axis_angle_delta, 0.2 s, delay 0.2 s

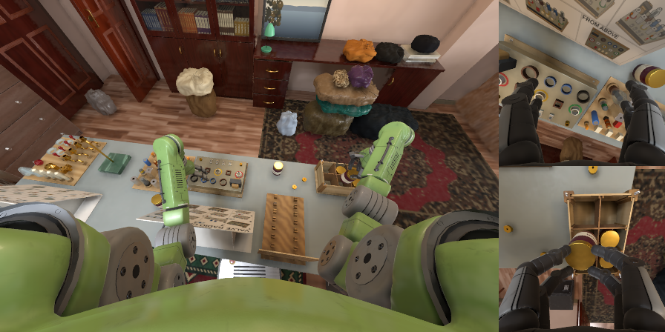R 493 -488 192, -1 0 -100, 100 -10 -1, 29, tips 19 -23 146, 18 22 145, -18 17 144, -18 -22 146. L 452 282 167, 0 0 -100, -32 95 0, 126, tips 18 74 147, 18 -74 147, -18 -74 147, -18 74 147. Base. Camera 104 -1 870, 52 1 -85, 2 -100 0

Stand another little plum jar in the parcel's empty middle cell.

right position: 0.6 -0.1 -0.7; rotation: -0.41 -0.91 0.02 0.7; gripper: 1.4; thumb: -0.1 1.1 -0.4; index: 0.0 -1.8 -0.7; middle: 0.0 -1.3 -0.5; ring: 0.0 1.7 -0.7
left position: -0.1 0.1 0.0; middle: 0.0 0.0 0.0; ring: 0.0 0.0 0.0
base: 0.0 0.0 0.0
